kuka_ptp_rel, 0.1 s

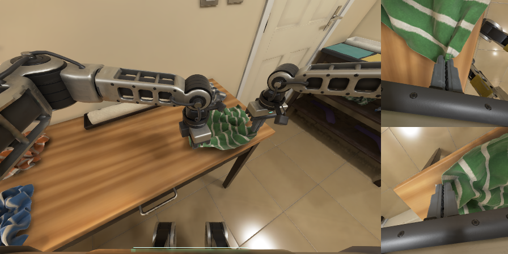R joints 99 50 -116 100 -88 71 -143, 449 -249 852, 0 -1 -100, -20 98 -1, 2. L joints 86 13 -97 102 -96 83 18, 366 -14 864, 0 0 -100, -95 -32 0, 2. Torso joints 381. Base. Head 0 50. Camera 117 0 1250, 65 0 -76, 0 -100 0

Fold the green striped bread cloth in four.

R: PTP_REL {A1 1.00, A2 0.18, A3 0.59, A4 0.63, A5 0.69, A6 1.16, A7 2.71}
R: GRIP(0.0)
L: PTP_REL {A1 0.82, A2 0.64, A3 0.75, A4 0.52, A5 0.91, A6 0.68, A7 -0.80}
L: GRIP(0.0)
